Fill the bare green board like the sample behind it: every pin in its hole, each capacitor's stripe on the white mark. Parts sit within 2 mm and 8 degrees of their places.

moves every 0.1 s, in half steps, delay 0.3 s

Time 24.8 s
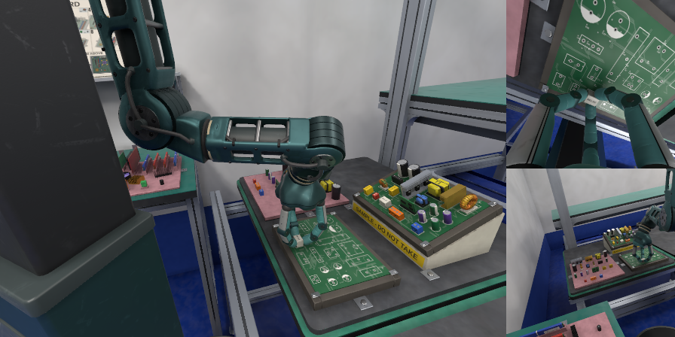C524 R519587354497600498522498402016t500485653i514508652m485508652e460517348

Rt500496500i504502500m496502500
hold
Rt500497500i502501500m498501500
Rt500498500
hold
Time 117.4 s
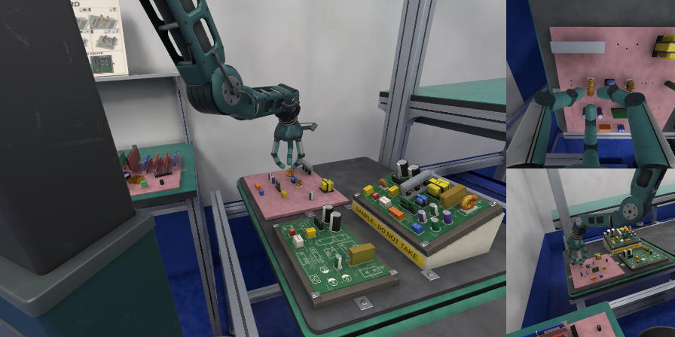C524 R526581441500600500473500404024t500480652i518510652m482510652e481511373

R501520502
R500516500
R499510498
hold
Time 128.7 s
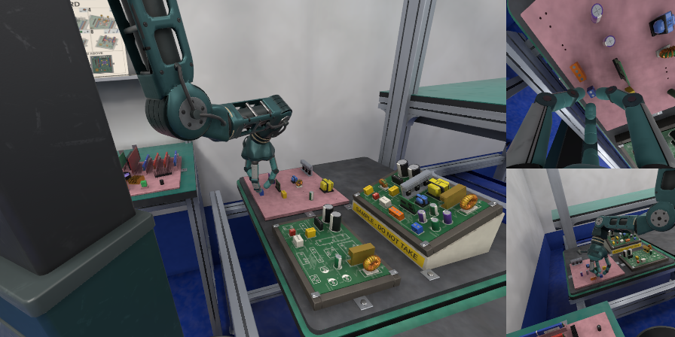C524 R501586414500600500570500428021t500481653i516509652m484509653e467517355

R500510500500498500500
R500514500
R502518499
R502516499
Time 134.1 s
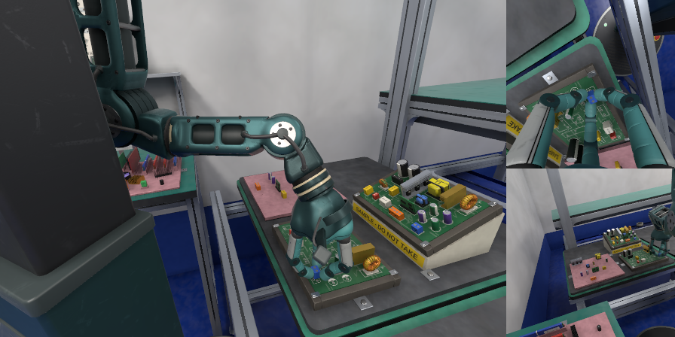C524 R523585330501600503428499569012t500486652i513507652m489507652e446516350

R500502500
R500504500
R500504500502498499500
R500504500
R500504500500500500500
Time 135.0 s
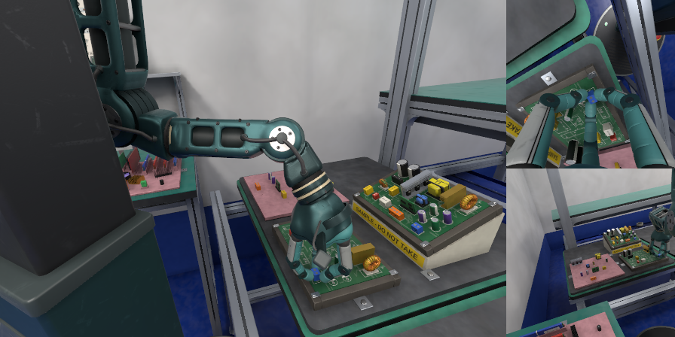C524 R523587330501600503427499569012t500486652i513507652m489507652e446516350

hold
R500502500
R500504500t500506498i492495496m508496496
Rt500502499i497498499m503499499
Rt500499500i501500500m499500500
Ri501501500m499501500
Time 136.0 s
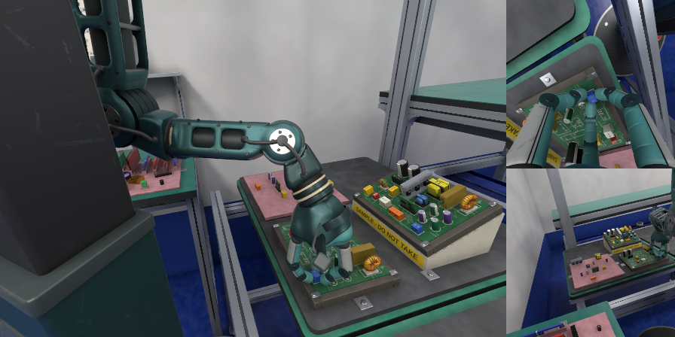C524 R523587330501600503427499569015t500484652i514508652m487507653e446516350

Rt500499500m498501500
Rt500499500
Rt500499500i501500500
hold
hold
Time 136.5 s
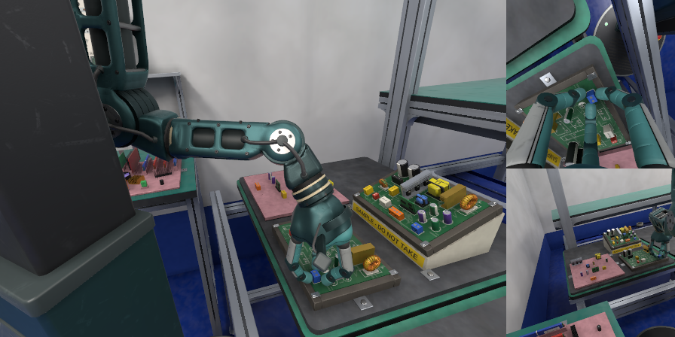C524 R523587330501600503427499569019t500482652i515509652m485509653e446516350

R500496500t500495500i504503500m496502500
R500488500
R500468500
R500448500m498501500
R499432503
R500422509500498500500
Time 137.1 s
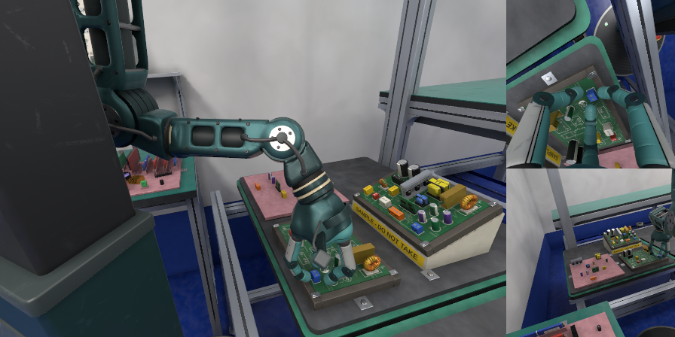C524 R523586330501600503427499569028t500477652i519511652m481511653e446516350

R502424526500496500500
R505432549500492500500
R506452582498486501500
R508472608498480501500
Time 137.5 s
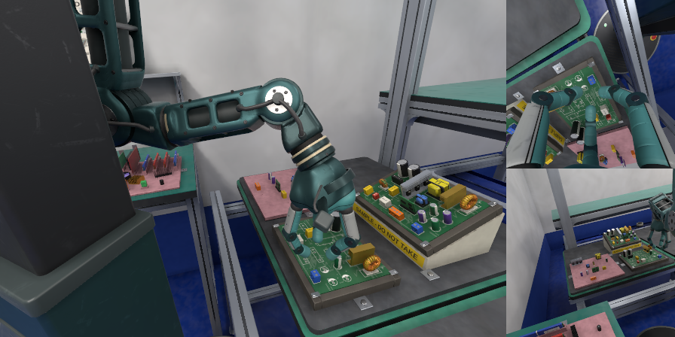C524 R523570331502600503427499568030t500477652i520512652m480512653e444516350

R509488626501478502500
R508496633501476502500
R510500637500476500500
R510502637500476500500
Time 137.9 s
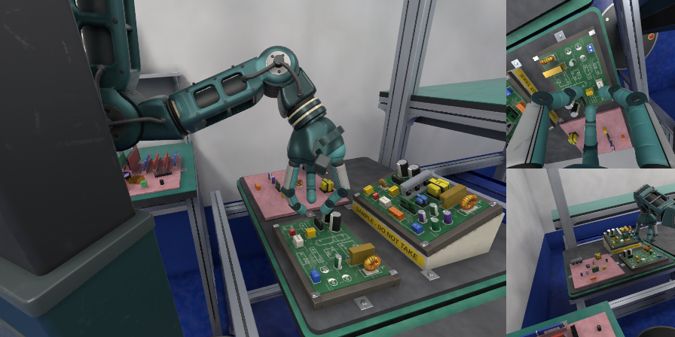C524 R525561350501600501419500559030t500477652i520512652m480512653e446516345

R510506637501476502500
R511514636501476502500
R511532636501478502500
R510548637500478500500
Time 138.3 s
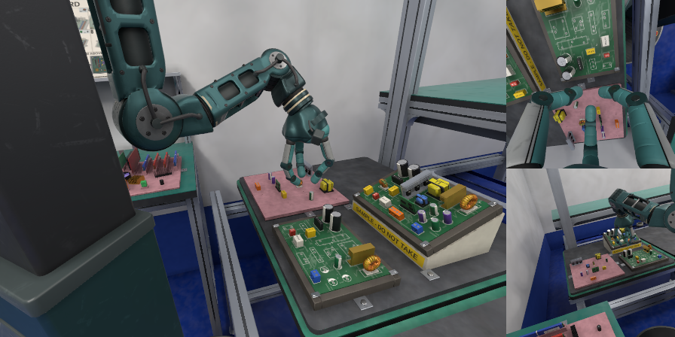C524 R526561379501600501410501544030t500477652i520512652m480512653e457517345

R509564635500476500500
R510572630501476502500
R508568613503480501500
R507558588502486499500
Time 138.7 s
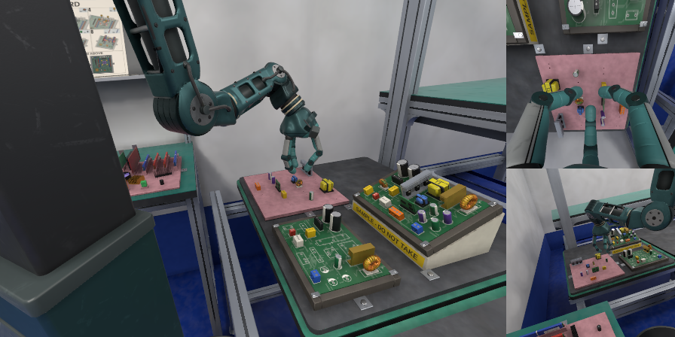C524 R528569408501600500404501528030t500477652i520512652m480512653e469516359

R503540555502490499500
R502520526
R502510508
R503506501
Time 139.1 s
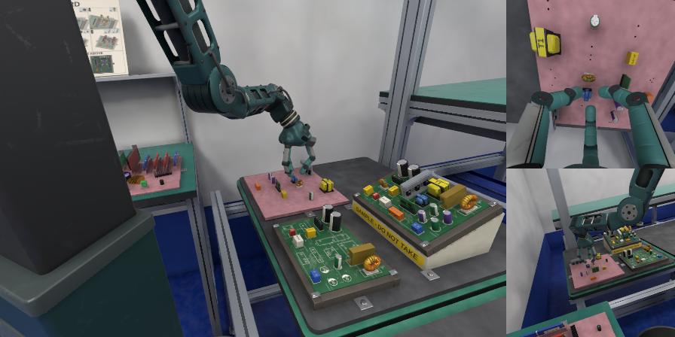C524 R530582430500600499401500515030t500477652i520512652m480512653e478510376

R502504499
hold
R500502500
hold
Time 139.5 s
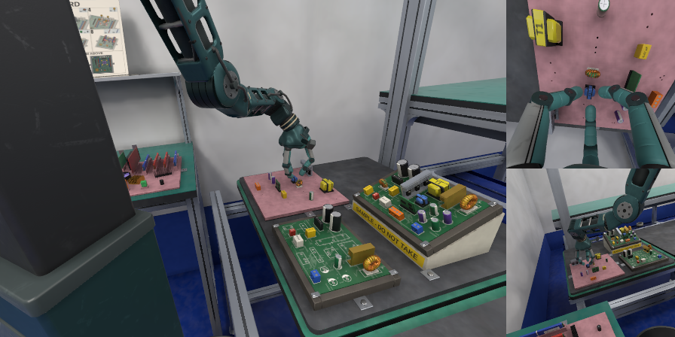C524 R530584432500600500401500514030t500477652i520512652m480512653e480509380

hold
hold
R500504500
R500510500
R501514502
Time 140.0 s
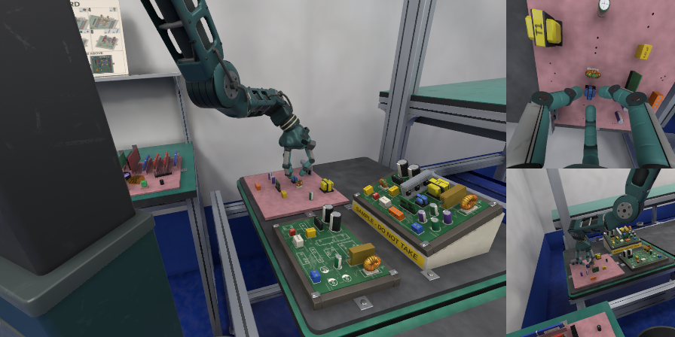C524 R530585432500600500401500514030t500477652i520512652m480512653e480509380

R500518500
R500514500
R500508500
R500504500
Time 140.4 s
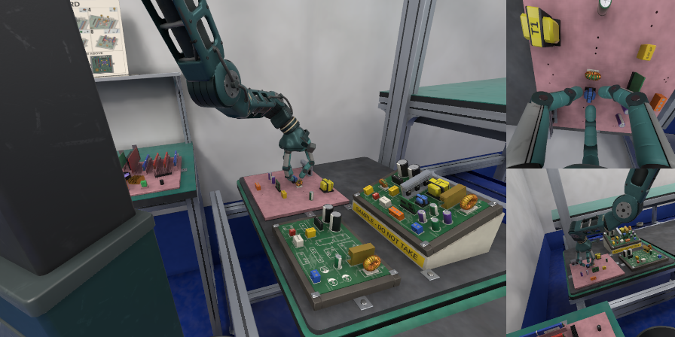C524 R530587432500600500401500514030t500477652i520512652m480512653e480508380

hold
hold
Rt500503500i498499500m503498500
Rt500505500i496498500m505497500
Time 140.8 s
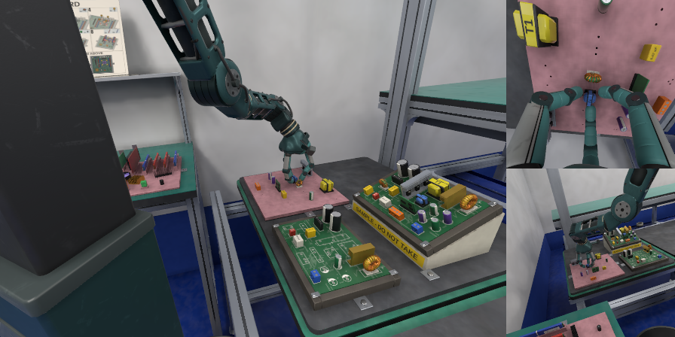C524 R530589432500600500401500514030t500477652i520512652m480512653e480508381

Ri496498500
Rt500505500i496497500m505497500
Rt500501499i498499499m502499499
Rt500504498i494496497m506496497
Rt500507496i490494494m510494494
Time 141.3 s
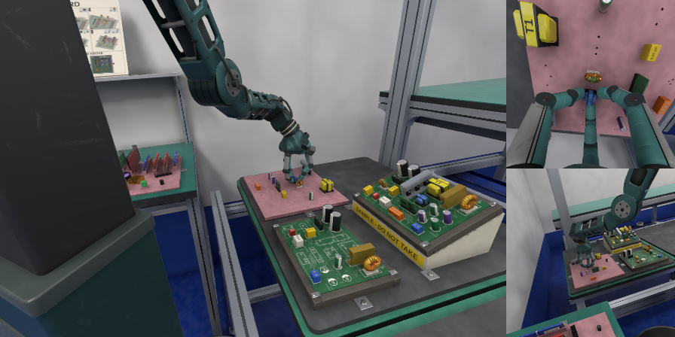C524 R530589432500600500401500514023t500480653i518510653m483510653e480508381

Rt500508497
Rt500508497m510494495
R500496500
R500490500i490494495
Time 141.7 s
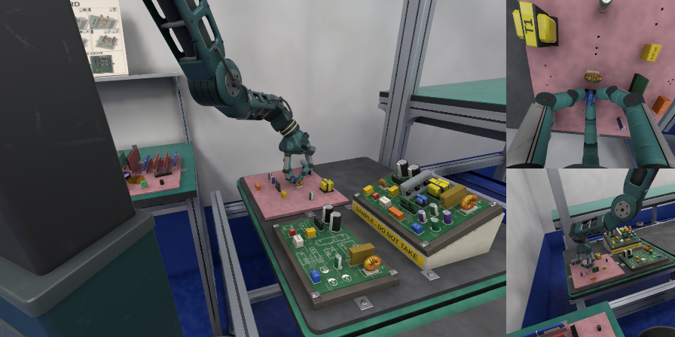C524 R530589432500600500401500514020t500481652i516509652m485509652e480508381

R500486500
R500486500
hold
R500496500t500508496
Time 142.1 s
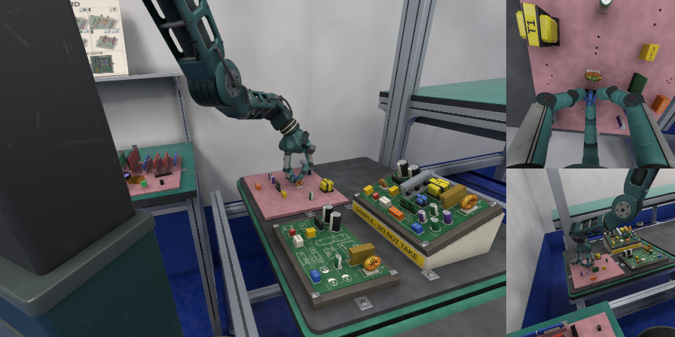C524 R530587432500600500401500514020t500482652i516509652m485509652e480508381

hold
hold
R500492500
R501482497
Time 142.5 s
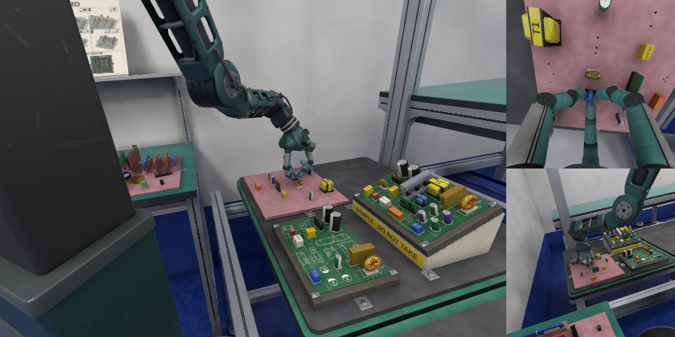C524 R530586432500600500401500514020t500482652i516509652m485509652e480508380

R501464488
R501450472
R503452440
R503464406
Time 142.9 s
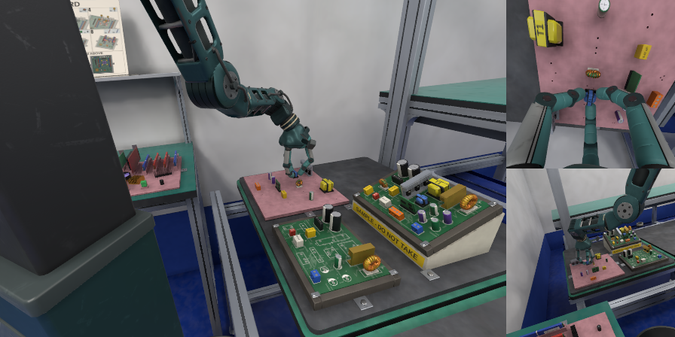C524 R530583431500600500401500514020t500482652i516509652m485509652e479509380

R505482378
R506494364
R508500359
R509500360499500498500
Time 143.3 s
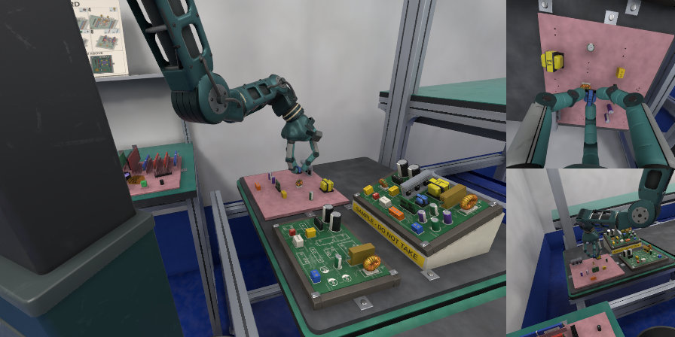C524 R531574417500600500401500514020t500482652i516509652m485509652e475514368

R508500359
R506502359
R506512359497500499500
R506522364496500497500
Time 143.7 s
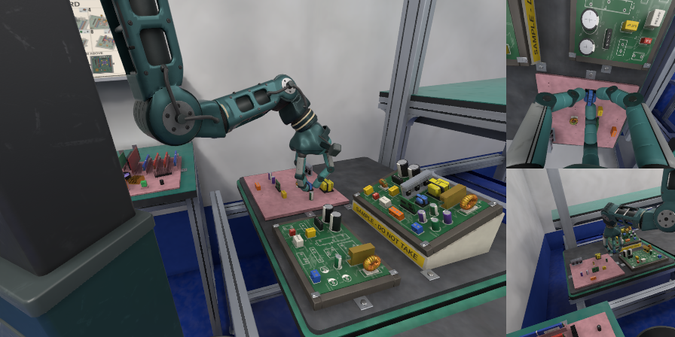C524 R532574386501600501401500514020t500482652i516509652m485509652e464517350

R507534382
R507542404i491493495
R504536437i491493495m509494495
R501524468i491493495m509494495
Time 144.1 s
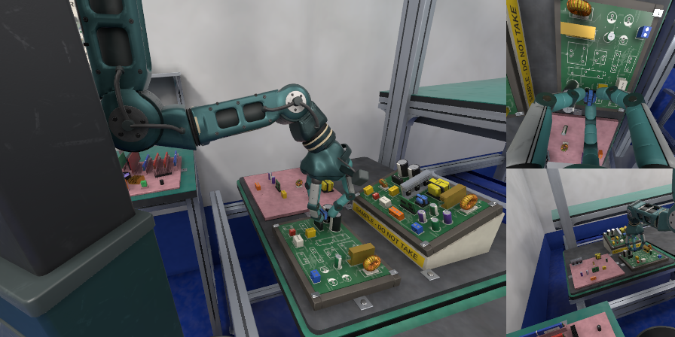C524 R534577357501600500401501514020t500482652i516509652m485509652e452517345

R502514490i491493495m509494495
R501508497i491493495m509494495
Ri491493495m509494495
Ri491493495m509494495
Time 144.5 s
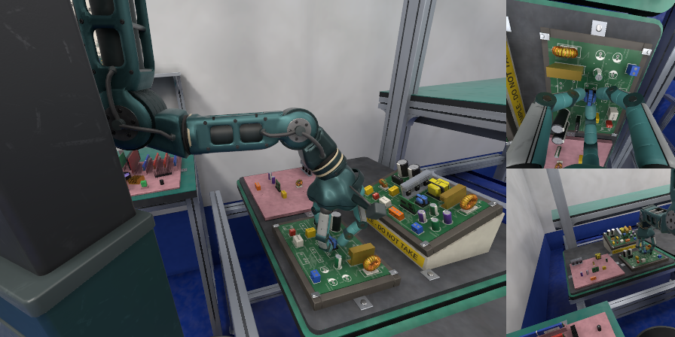C524 R534583345502600500401502514020t500482652i516509652m485509652e451517348

Ri491493495m509494495
Ri491493495m509494495
Ri491493495m509494495
Ri491493495m509494495
Ri491493495m509494495
Ri491492495m509494495
Ri491492495m509494495
R500502500i491492495m509494495
R502504499501502502500i491492495m509494495
R502506499i491492495m509494495
R500506500i491492495m509494495
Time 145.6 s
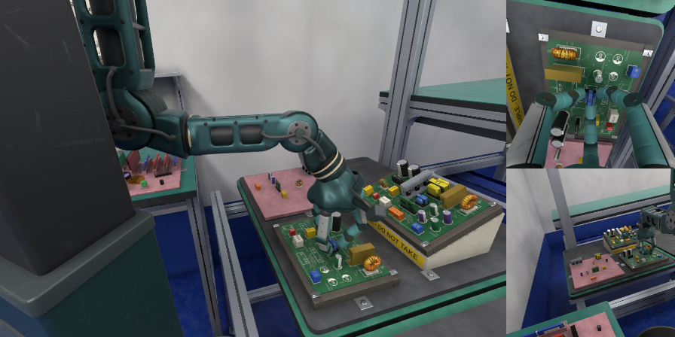C524 R535584345502600499401502514020t500482652i516509652m485509652e451517348

R500504500i491492495m509494495
R500504500i491492495m509494495
Ri491492495m509494495
Ri491492495m509494495
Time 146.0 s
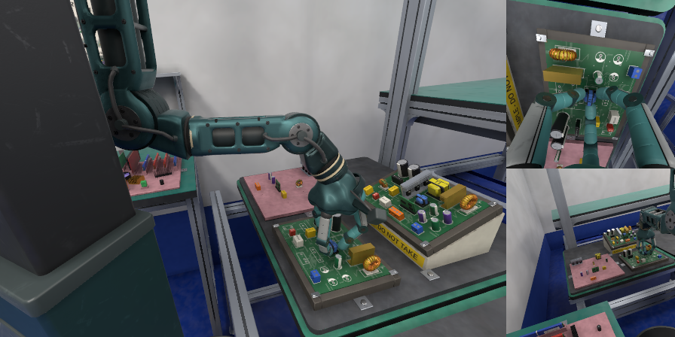C524 R535585345501600500401501515020t500482652i516509652m485509652e452517348

Ri491492495m509494495
Ri491492495m509494495
Ri491492495m509494495
R500504500i491492495m509494495
R500506500t500506498i493494497m507495497
Rt500502499i498498499m502498499
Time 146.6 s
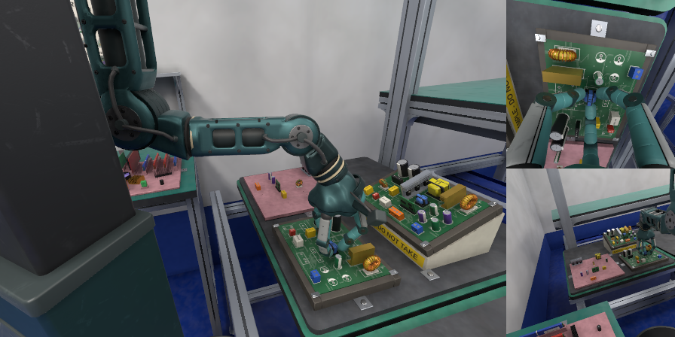C524 R535586345501600500401501515020t500482652i516509652m485509652e452517348

Rt500499500i501500500m499500500
Rt500499500m499501500
Rt500498500i501501500m499501500
Rt500498500i502501500m498501500
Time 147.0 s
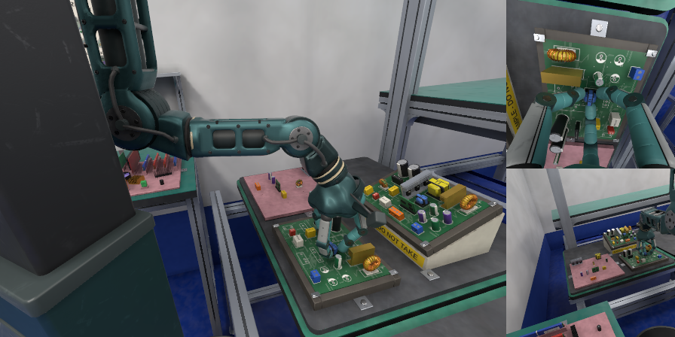C524 R535586345501600500401501515022t500481652i517510652m484509652e452517348

Rt500497500i503502500m498501500
Ri502501500m497502500
hold
Rt500499500i501501500m498501500
Rt500499500m498501500
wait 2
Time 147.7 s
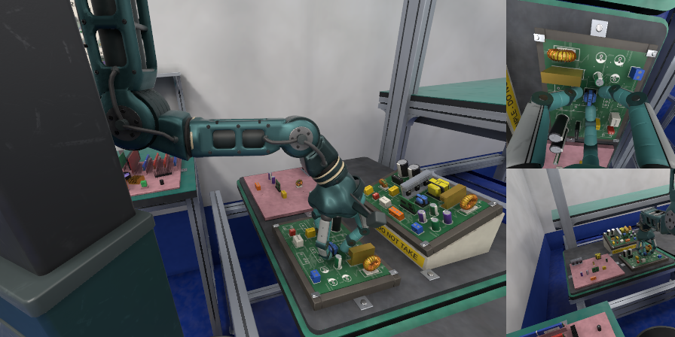C524 R535586345501600500401501515030t500477652i520512652m480511652e452517348

hold
R500492500
R499484503
R494470514500496500500
R486462530500490500500t500502500i498499500m502499500
R471470558500480500500t500505500i496498500m504498500
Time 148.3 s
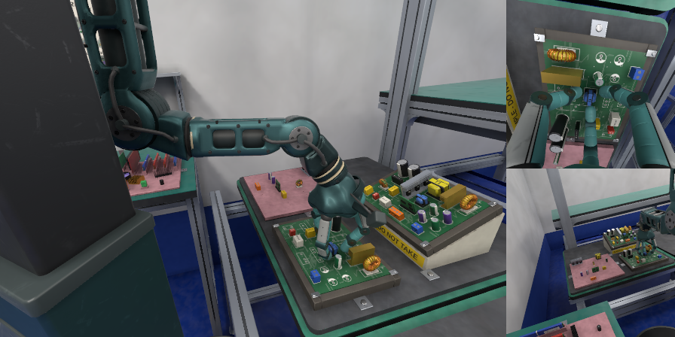C524 R535586345501600500401501515032t500476652i521512652m479512652e452517348

R459484586501470502500
R450494609501462502500t500502499i497499499m503499499
R445498621501458502500t500505498i493496497m507496497
R442500627501456502500t500501500i499499500m501499500
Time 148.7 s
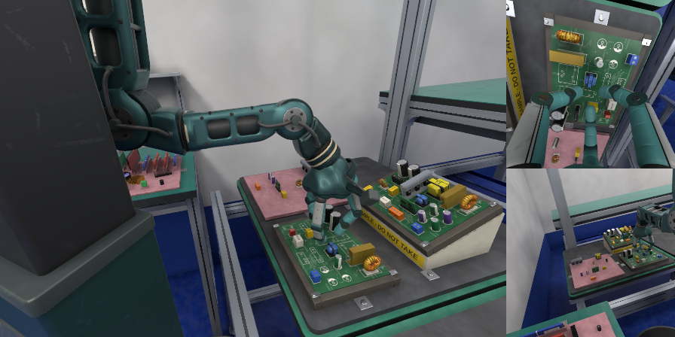C524 R532579352501600499400501507029t500478652i520511652m480511652e448516346

R442502627503458501500t500503499i496498498m504498498
R442502627503458501500t500505498i494496497m506496497
R442502629501456502500t500498501i502501501m498501501
R442504629501456502500t500497502
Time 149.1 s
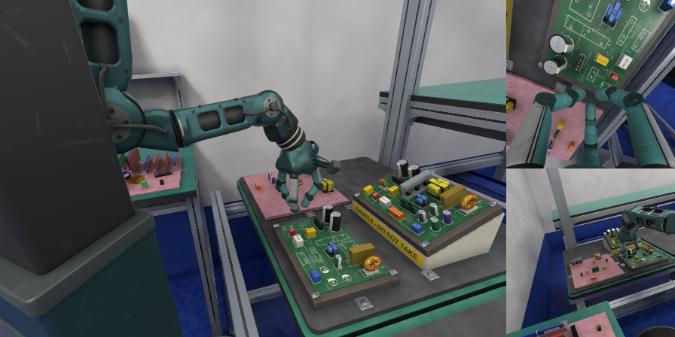C524 R520578376501600499403500478017t500483651i514508651m485508651e446516339

R444510623504458503500i505503503
R449522607504464503500
R459530586501472502500
R475526556501482502500
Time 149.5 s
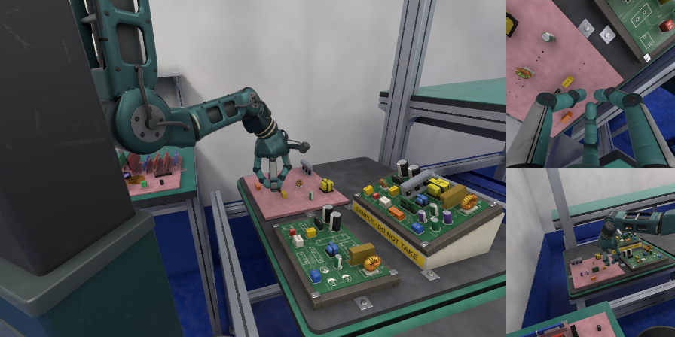C524 R508579403501600499414500448018t500482652i514508651m485508651e455517340

R488518529503490501500
R497512511
R499506503
R502504499501500502500
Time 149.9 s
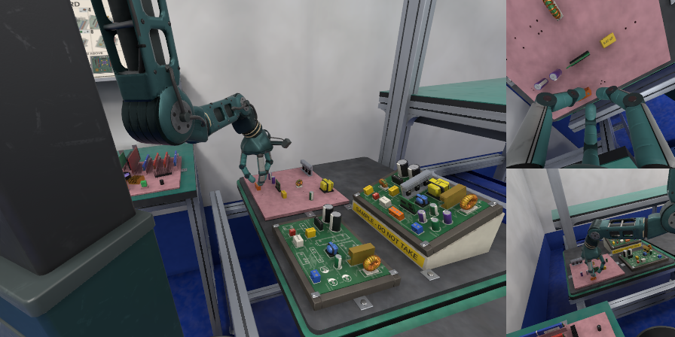C524 R499584421501600499427500431021t500481652i516509652m483510652e461517349

hold
hold
hold
hold
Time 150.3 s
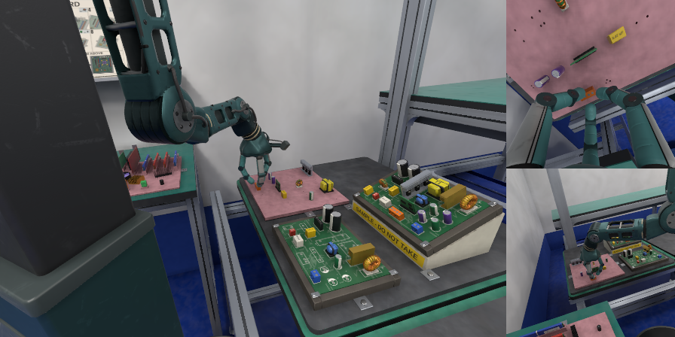C524 R499586423500600500428500430021t500481652i516509652m483510652e461517350

R500504500
R501510502500502500500
R501516502
R500518500
R500514500
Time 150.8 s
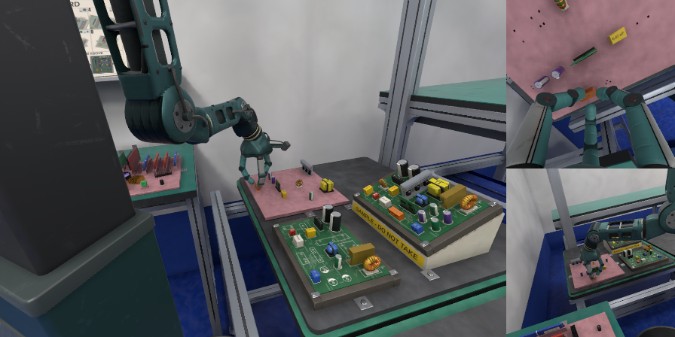C524 R499586423500600500428500430021t500481652i516509652m483510652e461517350

R500508500
hold
R500502500
Rt500503500i498499500m501499500
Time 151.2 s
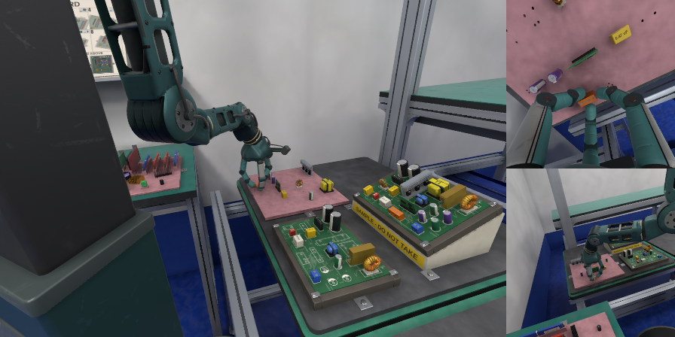C524 R499589423500600500428500431021t500481652i516509652m483510652e462517351

Rt500505500i496498500m503498500
Rt500505500
Rt500505500i496498500m504498500
Rt500503500i496497500m504498500
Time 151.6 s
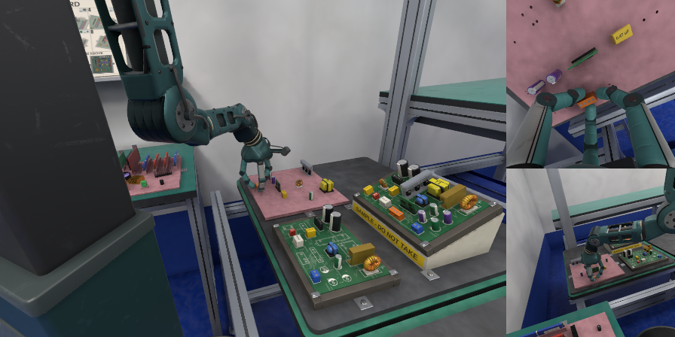C524 R499590423500600500428500431021t500482652i516509652m484510652e462517351

Rt500503498i496498498m503498498
Rt500505497i493496496m507496496
Rt500509495i489494493m511494493
hold
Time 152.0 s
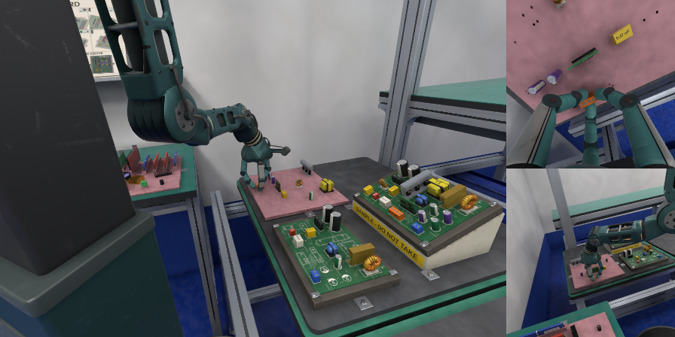C524 R499590423500600500428500431013t500486653i513507653m486508653e462517351

R500496500t500508496m510494495
R500490500m509495495
R500486500i491495495
R500486500
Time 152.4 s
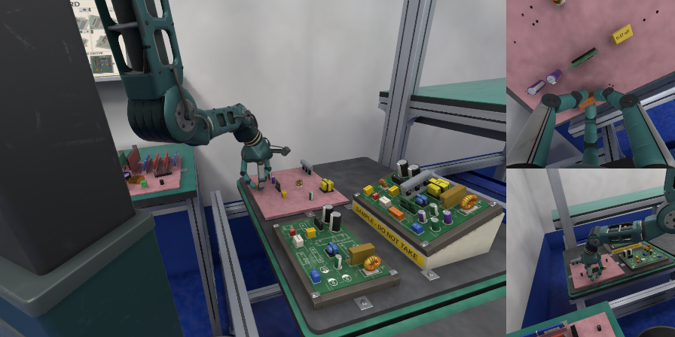C524 R499590423500600500428500431011t500487652i512507652m487507651e462517351

R500492500
hold
hold
hold
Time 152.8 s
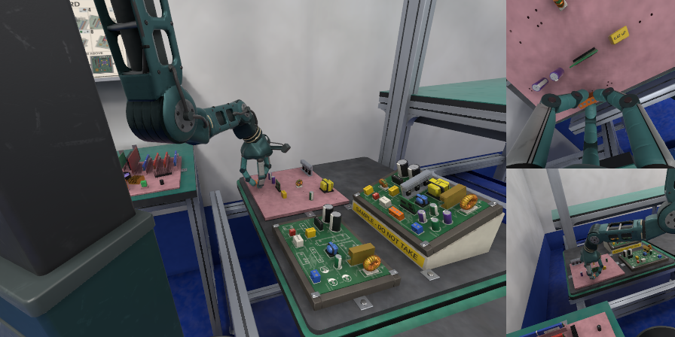C524 R499587423500600500428500431011t500487652i512507652m487508651e462517351

R501492497500506500500
R501482493500514500500
R502472483500534500500
R507466474500556500500
R509474466497578499500
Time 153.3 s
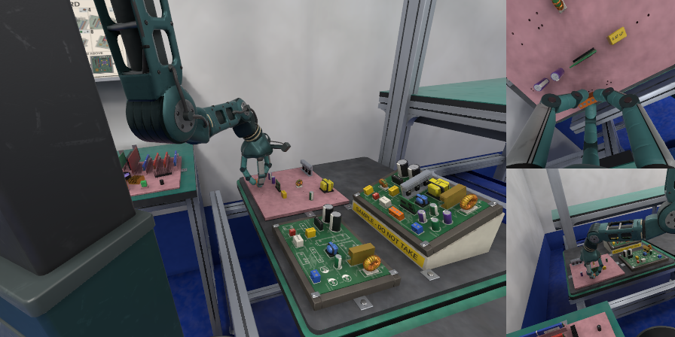C524 R499586423500600500426500433011t500487652i512507652m487508651e462517351

R510488459497594499500
R512496458499602498500
R513500455502602499500
R512500453504604498500
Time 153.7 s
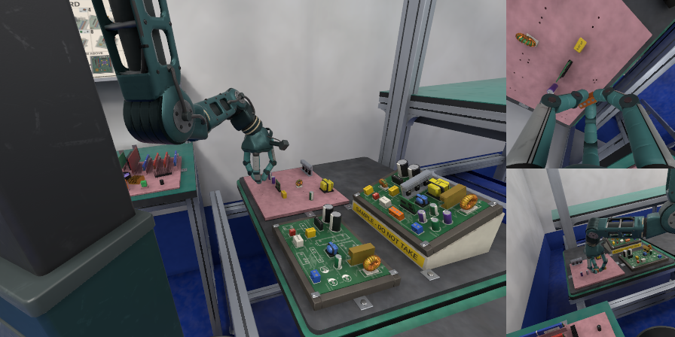C524 R501580416500600500404500473011t500487652i512507652m487507651e461517350

R512500453509604495500
R510500454518602491500
R509502452526602489500
R509502452533602490500
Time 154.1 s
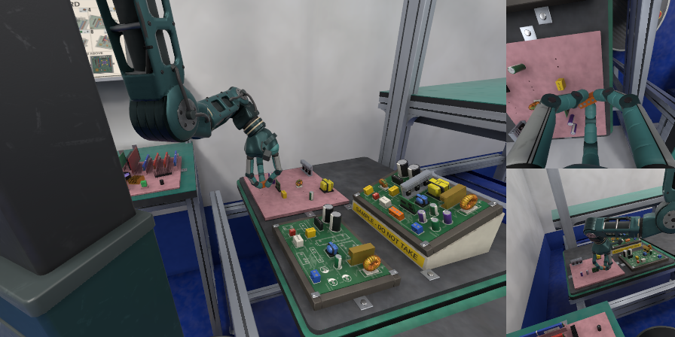C524 R503580407502600502412500547011t500487652i512507652m487507651e462517352

R511500452536602491500
R511500452534600496500
R509500452532598501500
R510500454528598506500
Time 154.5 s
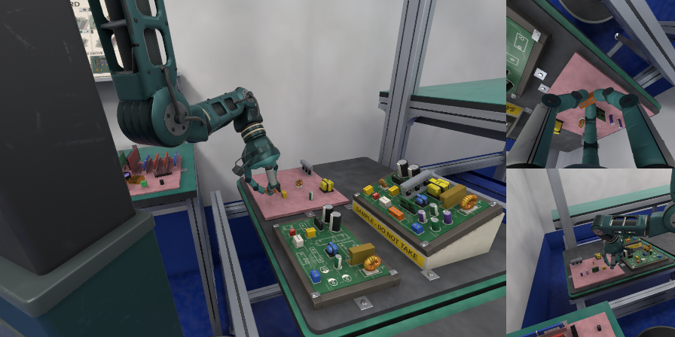C524 R506580397516597517468489594011t500487652i512507652m487507651e460517347

R513500455528598510500
R513500455527598513500
R513500455525596514500
R513500455525596514500
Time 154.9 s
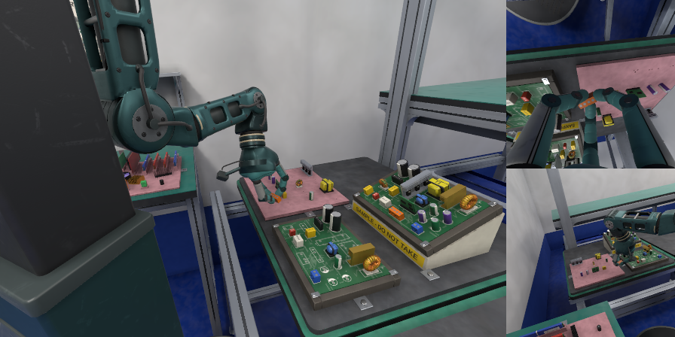C524 R508580387530593522538468587011t500487652i512507652m487507651e455517341

R513500455525596514500
R510500454524598517500
R511500456523596518500m509494495
R513500455519596519500m509494495
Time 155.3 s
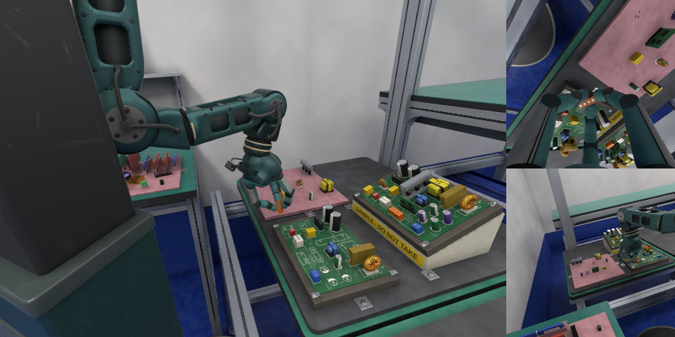C524 R511580377534593517587462532011t500487652i512507652m487507651e450516341

R513500455515598521500m509494495
R516500456513600525500m509494495
R516500456511600526500m508493495
R515500454507600528500m508493495
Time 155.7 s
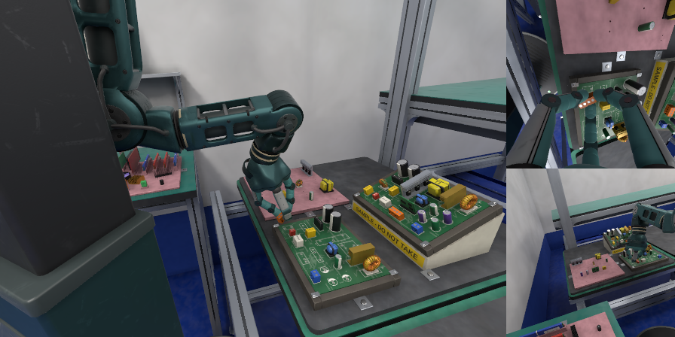C524 R513580367530595508589475461011t500487652i512507652m487507651e447516345

R515500454505602527500m508493495
R515500454504602521500m508493495
R512500453502602513500m508493495
R510500454503602505500m508493495
